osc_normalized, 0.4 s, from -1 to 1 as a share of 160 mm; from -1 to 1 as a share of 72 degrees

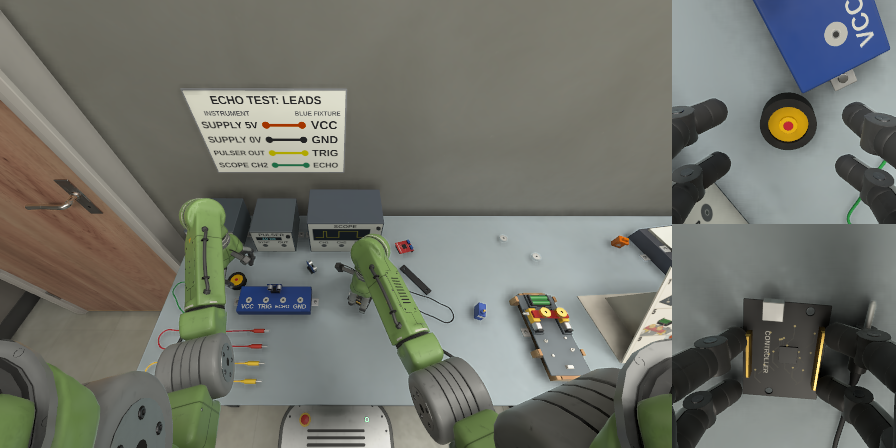R 440 -80 817, 0 1 -100, 92 -38 0, 44, tips 17 -29 149, 18 32 147, -18 28 147, -18 -36 147. L 483 297 898, 0 0 -100, -87 50 0, 67, tips 19 42 146, 18 -41 147, -18 -42 147, -18 42 147. Base. Head 0 52. Camera 107 1 1598, 62 0 -79, 0 -100 0

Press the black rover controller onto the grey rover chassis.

[0.000, 0.000, 0.000, 0.000, 0.000, 0.000, 0.53, 0.009, -0.003, -0.012, 0.000, 0.000, 0.000, 0.000, -0.011, -0.005, 0.000, 0.000, 0.000, 0.000, 0.000, 0.000, 0.000, 0.000, 0.000, -0.07, 0.000, 0.000, 0.000, 0.000, 0.000, 0.000, 0.000, 0.000, 0.000, 0.000, 0.000, 0.000, 0.000, 0.000, 0.000, 0.000, 0.000]
